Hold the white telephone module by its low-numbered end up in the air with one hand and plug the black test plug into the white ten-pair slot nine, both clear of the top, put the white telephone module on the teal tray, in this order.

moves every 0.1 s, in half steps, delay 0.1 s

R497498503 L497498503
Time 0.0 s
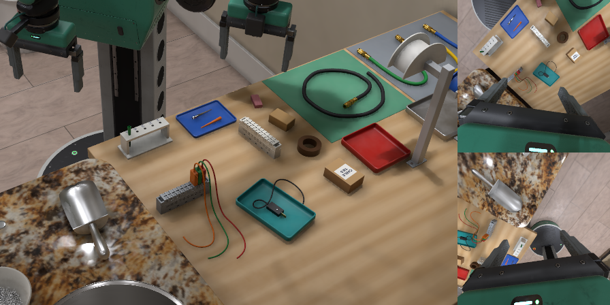C543 R427710521500600501403500525110e353676574 L523703532500600501597500475110e576664607

R504504504497500497500 L502504507
R513512504492502490493 L511516512500500500492
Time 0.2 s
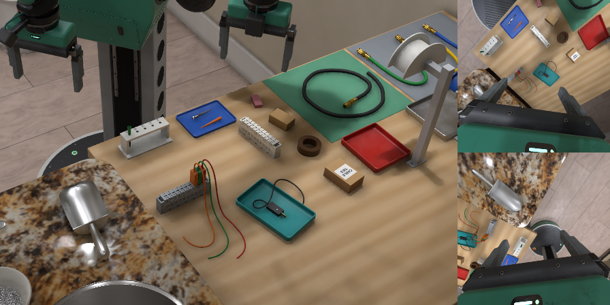C543 R427710521500600500403500525110e353676574 L523703532500600501597500475110e576664607

R528524501483506474500 L525538526
R541532499472510456488 L540562539500500500475e548578524
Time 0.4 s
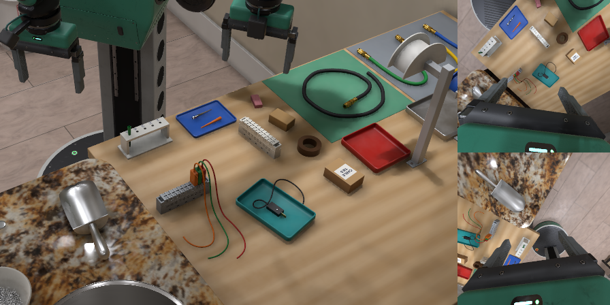C543 R431713520509599494404510526103e349679574 L526707535500600501597501475110e580669609

R544532499467512446500 L548574546e553596531
R541528502469512445500 L545572546e542580540
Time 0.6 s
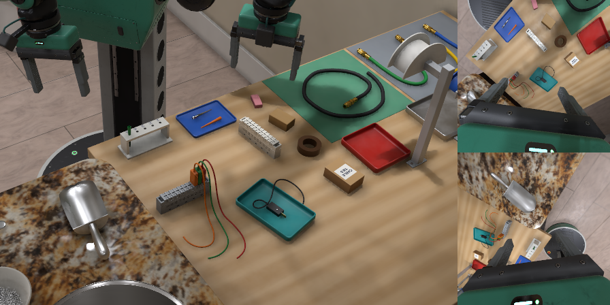C543 R435717520527595482409531528091e340685575 L531716539499600501597501474087e586680612

R541526502470510446488 L540570542500500497482e522528560
R544528502468510439500 L545580546e504482585
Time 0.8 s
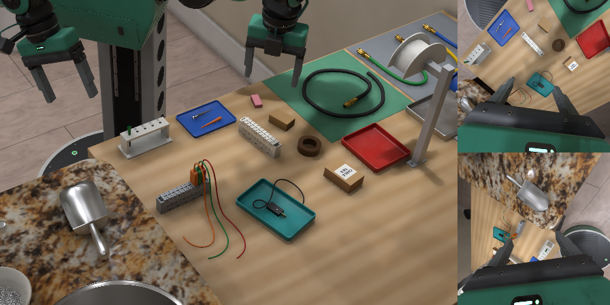C543 R439719520539588474416546528081e336688575 L534721542499600500597501474075e588684615

R550530502465512431489 L551592551501498499486e498472592
R550530504465510428500 L546600547
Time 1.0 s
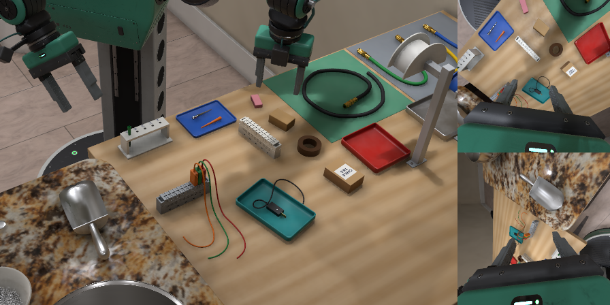C543 R445723519560569459434572523068e326701577 L540733548500600500597500475055e588681629

R550526507467508430500 L540606536
R547524507471504434500 L527602524
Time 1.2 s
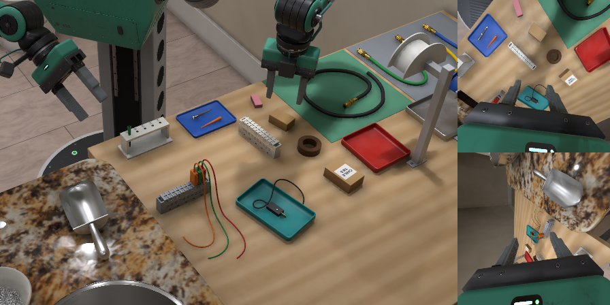C543 R449726519570552451450585517068e324707577 L544742552499600501597501475055e588681632

R540522509473502438500 L515594513
R529518507478502450500 L505574507
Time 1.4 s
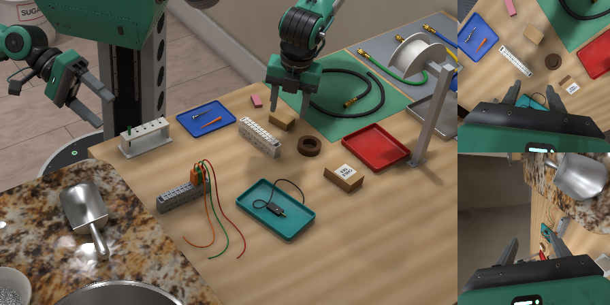C543 R455729520581524446476597507068e323734579 L547755554499600501597501475055e588681635

R522516506486502468500 L499552504
R514510505493502483500 L499526504
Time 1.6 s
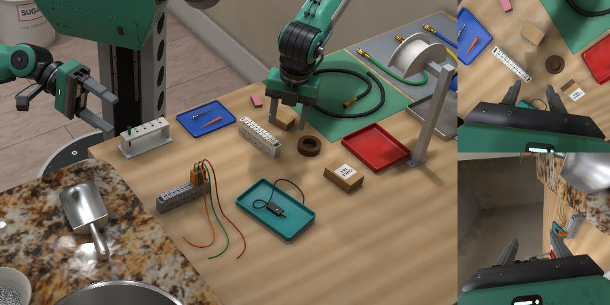C543 R457730520582512444487599502068e325744580 L547761554500600501597501475055e588681634

L500510503
hold
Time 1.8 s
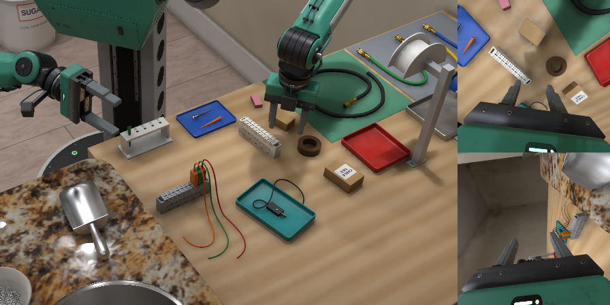C543 R458732521582508444491600501068e328752582 L547763554500600501597501475055e588682633

R497498503499500499500
hold
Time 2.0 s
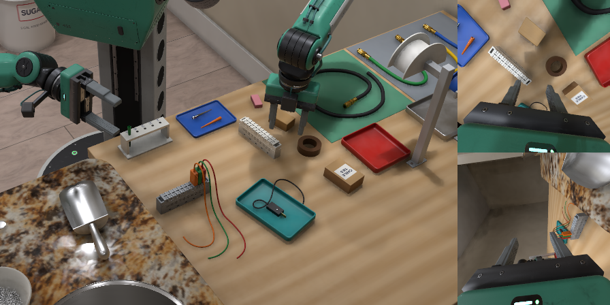C543 R458731521582508444491600501068e328754582 L547763554500600501597501475055e588682633

hold
hold
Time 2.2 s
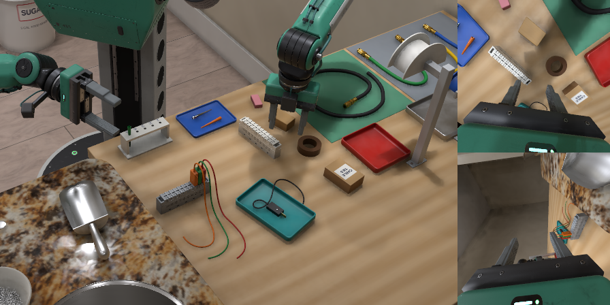C543 R458732521582507444492600500068e328754582 L547763554500600501597501475055e588682633

L497496503
R499496504 L497494506
hold
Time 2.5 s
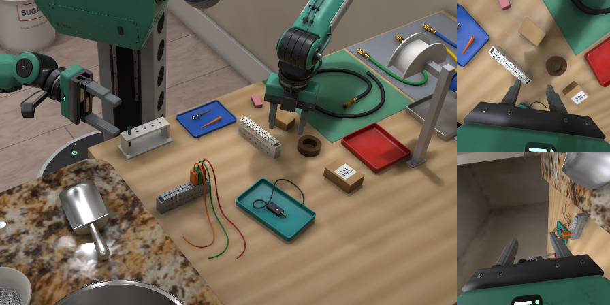C543 R458731521582507444492600500068e328754582 L547763554500600501597500475055e588682633

hold
hold
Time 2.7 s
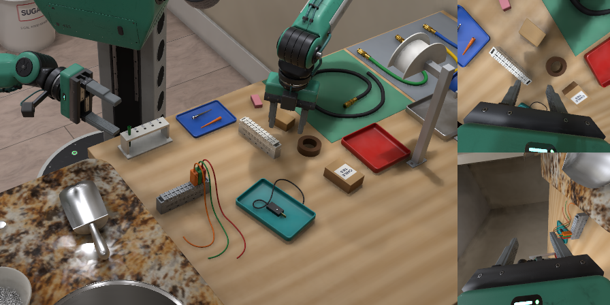C543 R458731521582507444492600500068e328754582 L547763554500600501597500475055e588681634

L490498508501490501500
L481498515504478504500
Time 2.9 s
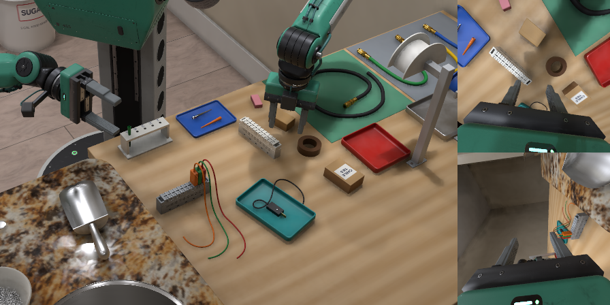C543 R458731521582507444492600500068e328754582 L547763554500600501597501476055e588681634

L471498523510464507500
L467500527515452508497
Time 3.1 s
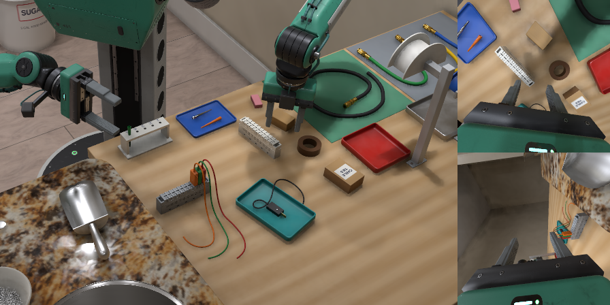C543 R458731521582507444492600500068e328754582 L543763557497600504599504490055e588681633

L466500529515446508500
L466500529517444508500
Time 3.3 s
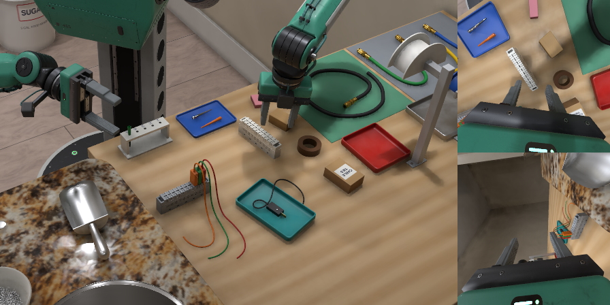C543 R458731521582507444492600500068e328754582 L541763559494599508600506505052e588681633

L466500529519444506500
L466502529520446505495
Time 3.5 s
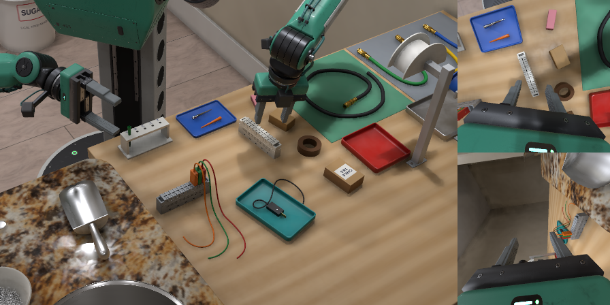C543 R458731521582507444492600500068e328754582 L536763562488598514595507531052e587680631

L467506527521446503500
L469514526520448502494
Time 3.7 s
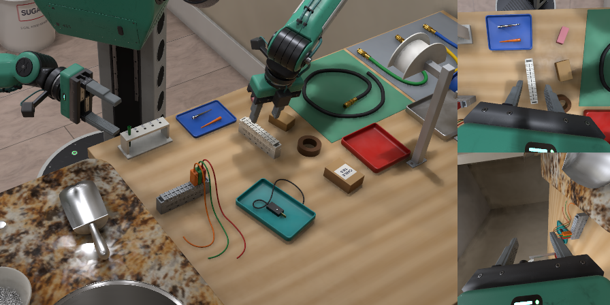C543 R458731521582507444492600500068e328754582 L533764565484597519587504550047e587679630

L471530523516464501500
L476546521510480501497
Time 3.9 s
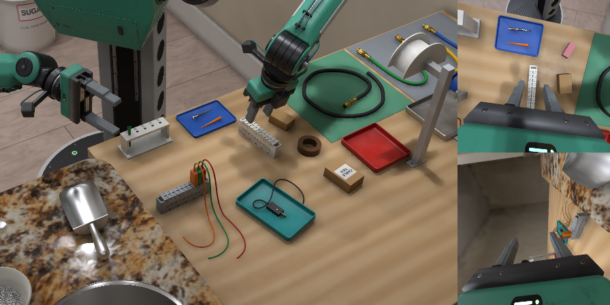C543 R458731521582507444492600500068e328754582 L531766567481596522579502561041e587678629

L485556514
L495556506500498500500
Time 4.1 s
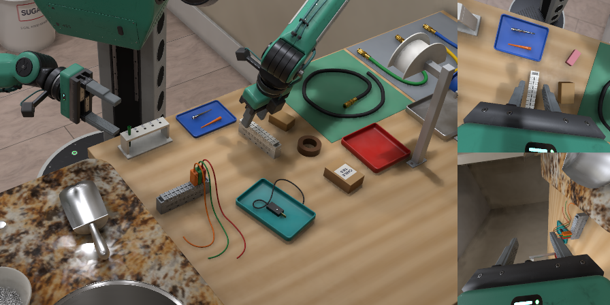C543 R458731521582507444492600500068e328754582 L528773569480595524576500565038e588681625

L500540503
L499524501500500500462
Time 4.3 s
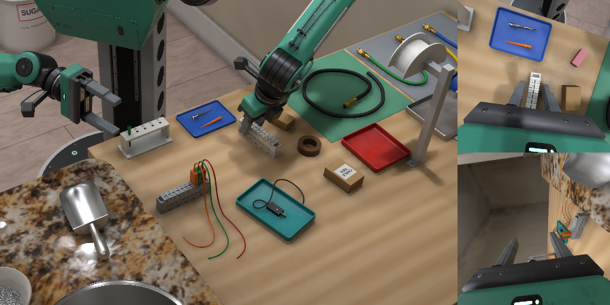C543 R458731521582507444492600500068e328754582 L528778569480595524576500565038e588682623

L497510503
hold
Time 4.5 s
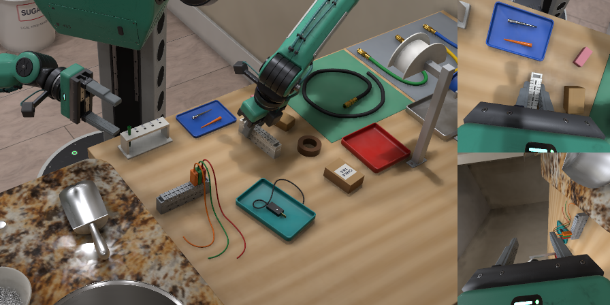C543 R458731521582507444492600500068e328754582 L528779569479595524576500565019e588683622

hold
L500502503499500499500
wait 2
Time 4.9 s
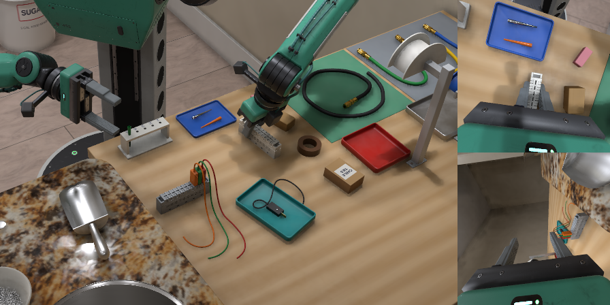C543 R458731521582507444492600500068e328754582 L528779569479595524576500566019e588683622

L499490501
L499476501
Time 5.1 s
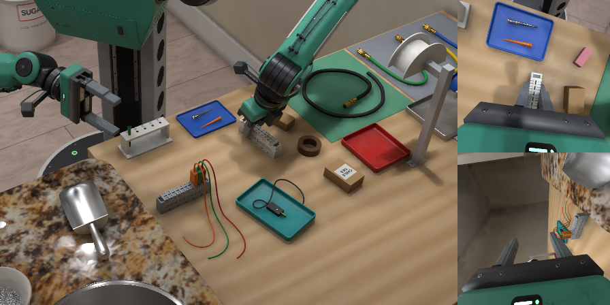C543 R458731521582507444492600500068e328754582 L528779569480595524575500566019e588683623

L497450503e498492520
L494428500500504500500
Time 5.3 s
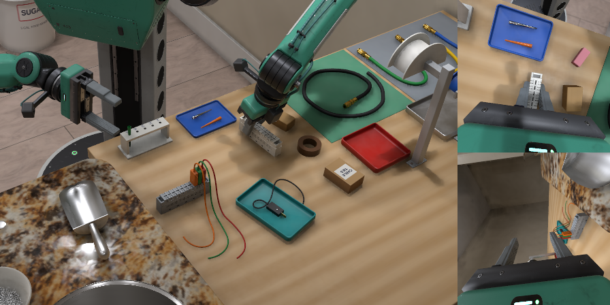C543 R458731521582507444492600500068e328754582 L528776569480595523576500566019e588682623

L488416489493526502500
L480416477486548501500
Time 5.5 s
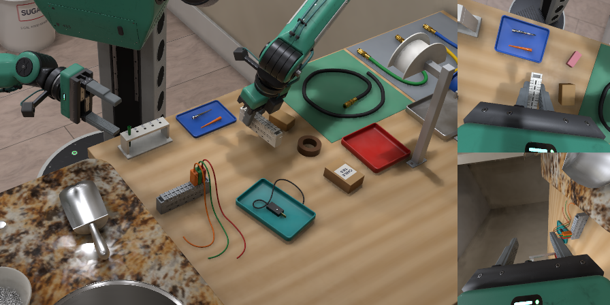C543 R458731521582507444492600500068e328754582 L527765568481596523580502559019e588681627

L473428465483564501500
L465442455483574501500
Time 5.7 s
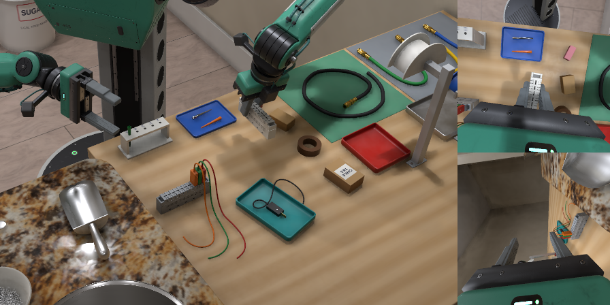C543 R458731521582507444492600500068e328754582 L525758564486597520592505540019e589684624

L462456452485572502500
L461466454486568501500
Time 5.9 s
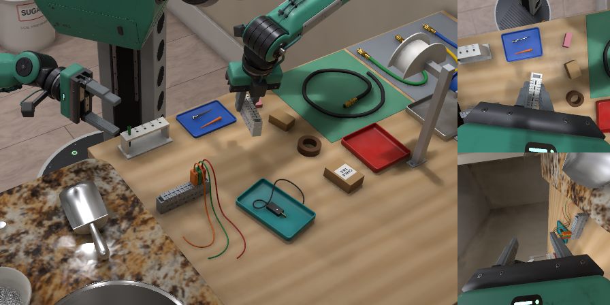C543 R458731521582507444492600500068e328754582 L522754560490598518598507520019e590688620

L465474458489558498500
L471484466491546498500e482672392
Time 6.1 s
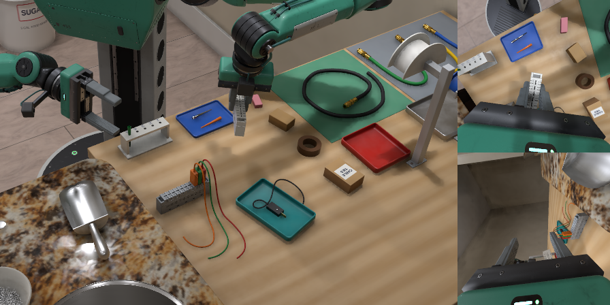C543 R458731521582507444492600500068e328754582 L517750554494599515599507491019e591709605

L476490470494540497500e467642403
L476488473494538497500e462582420
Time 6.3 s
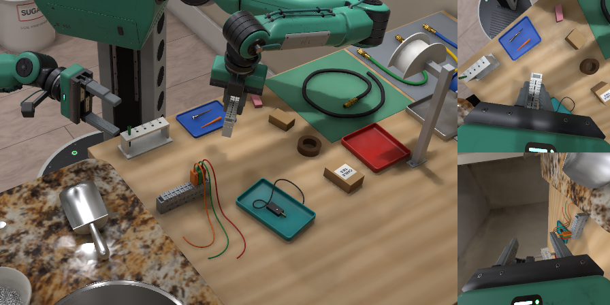C543 R458731521582507444492600500068e328754582 L515749550497599513597506476019e588724595

L473486473496538496500e468530434
L473488473496538496500e476494449
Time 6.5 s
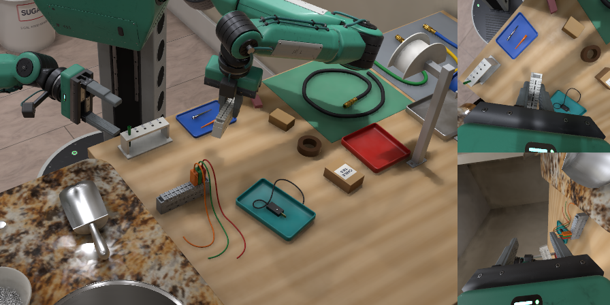C543 R458731521582507444492600500068e328754582 L513748548499599512594505466019e586727591

R499500504 L474488472497538497500e481484456
L476488473496538499500e481482461
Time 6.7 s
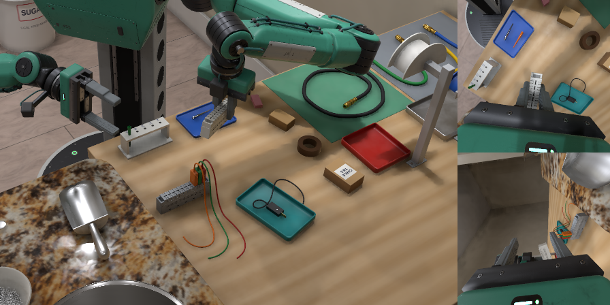C543 R458731521582507444492600500068e328754582 L510747545502599511588503453019e583727585

L473486467497542497500e475474456
L467482459497552494500e470468446
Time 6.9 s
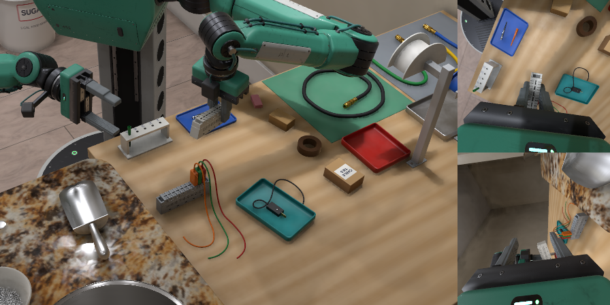C543 R458731521582507444492600500068e328755582 L508746541504599509580502441019e581725581

R497498503 L459480453497562494500e459462438
Re501498499 L453480447497570492500e453462436
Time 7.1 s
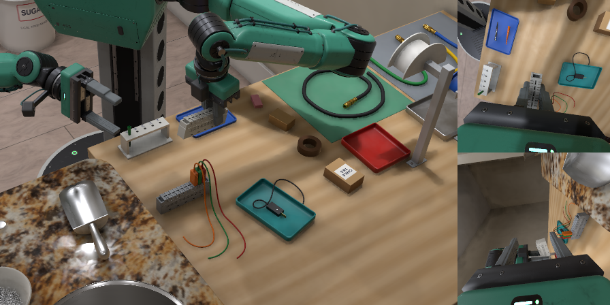C543 R458732521582507444492600500068e328754582 L504744536508599507566500425019e578721576

L450476442499576489500e446452435
L452478440502578489500e444452439
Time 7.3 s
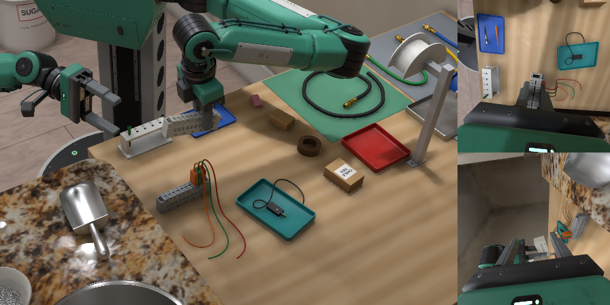C543 R458731521582507444492600500068e328754582 L498742529515599504537498407019e570714565

L452476440505574488500e443456444
L452476443504558490500e439456448
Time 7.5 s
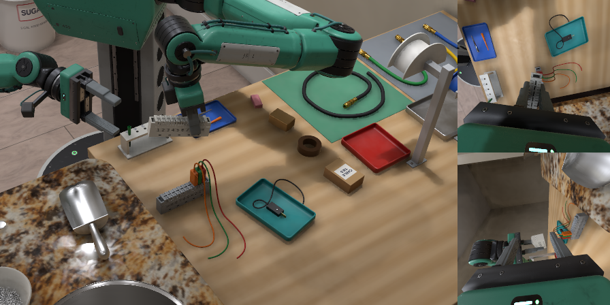C543 R458731521582507444492600500068e328754582 L494740523518598502517499401019e567712562

L453478447501538493500e444456458
L464482462500518497500e460466472
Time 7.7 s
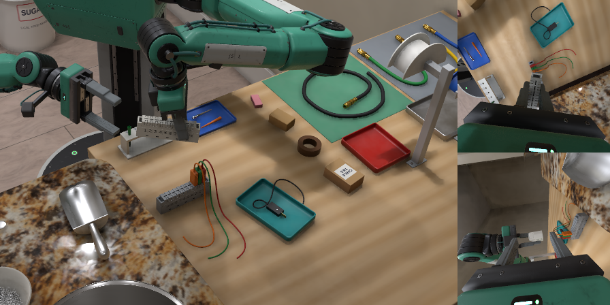C543 R458731521582507444492600500068e328754582 L488737516523597499495500400019e558704555

L476488479e478478486
L488494492e490490493
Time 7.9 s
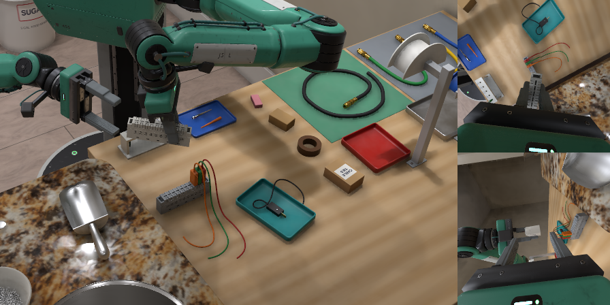C543 R458731521582507444492600500068e328754582 L485736513523597498493500400019e555702553

hold
hold
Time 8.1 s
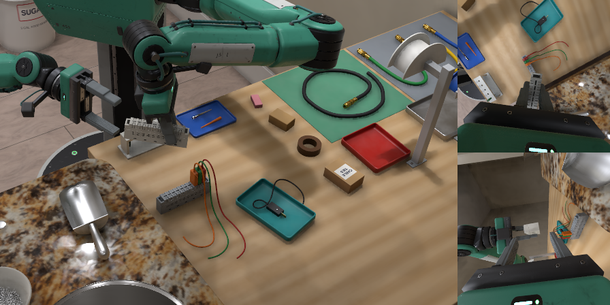C543 R458731521582507444492600500068e328754582 L485736512523597498493500400019e555701553

hold
R510498495
R525498487
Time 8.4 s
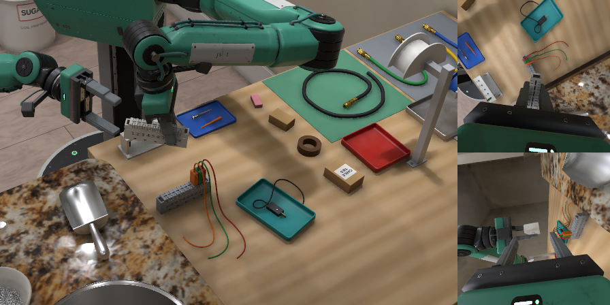C543 R458731521582507444492600500068e329754582 L485736512523597498493500400019e555701553

R541498478
R550498472500500500490
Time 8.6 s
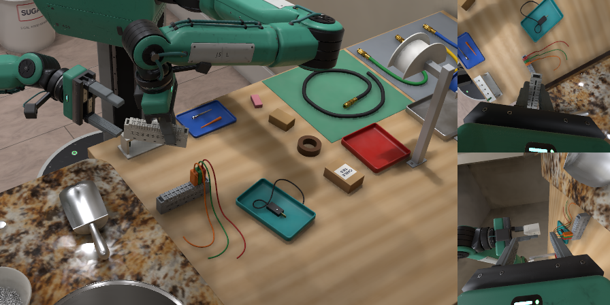C543 R460731519582507444492600500068e331754581 L485736512523597498493500400019e555701553

R549500469
R544500472500500500491
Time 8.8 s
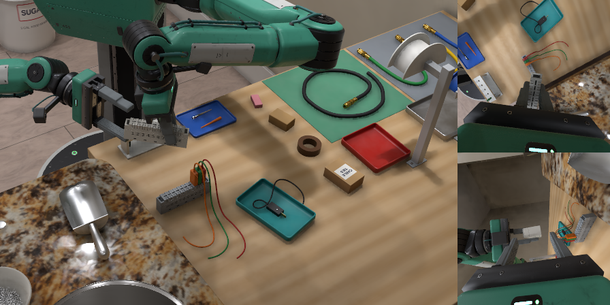C543 R466731516582507444492600501064e336754578 L485736512523597498493500400019e555701553

R530500481
R518498489
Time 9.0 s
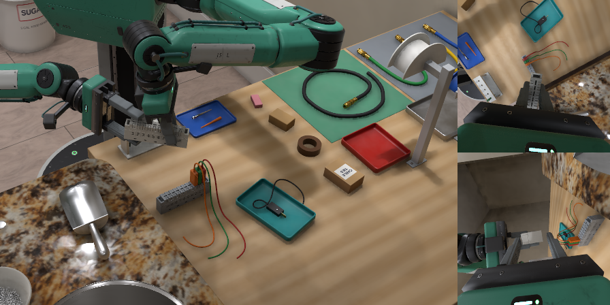C543 R472732512582507444492600501055e343753575 L485736512523597498493500400019e555701553

hold
R500498500
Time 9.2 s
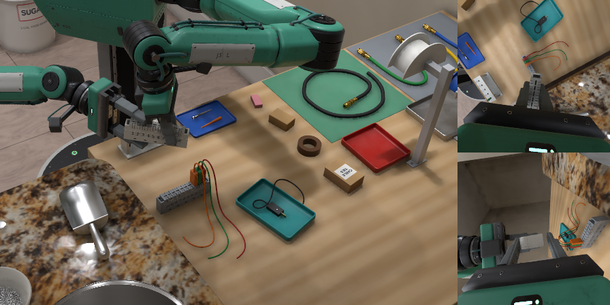C543 R474732511582507444492600501055e344753575 L485736512523597498493500400019e555701553

hold
R499498501500500500460
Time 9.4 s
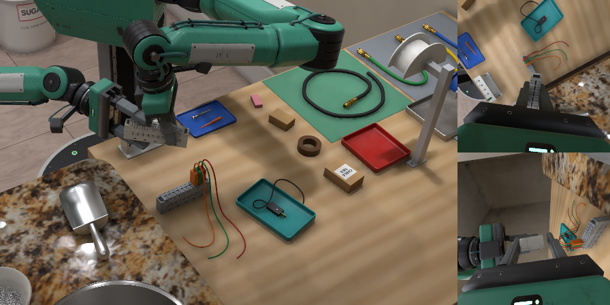C543 R474732511582507444492600501055e344753575 L485736512523597498493500400019e555701553

R499496504500500500460
R499496504500500500460
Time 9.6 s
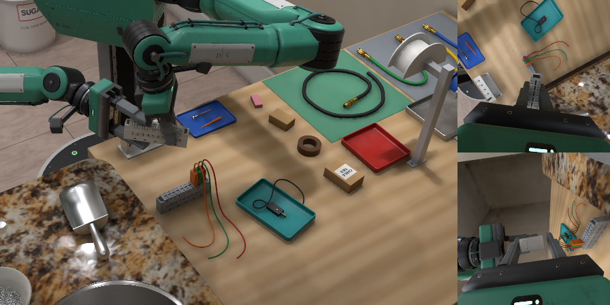C543 R474732511582507444492600501040e344753575 L485736512523597498493500400019e555701553

R499498504500500500490
R499498504500500500490
R499498504500500500490
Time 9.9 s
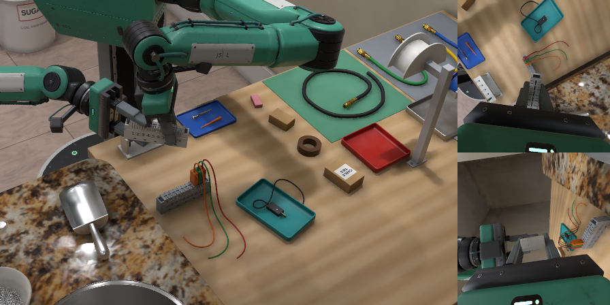C543 R474732511582507444492600501040e344753575 L485736512523597498493500400019e555701553

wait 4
L499498501500500500525
hold
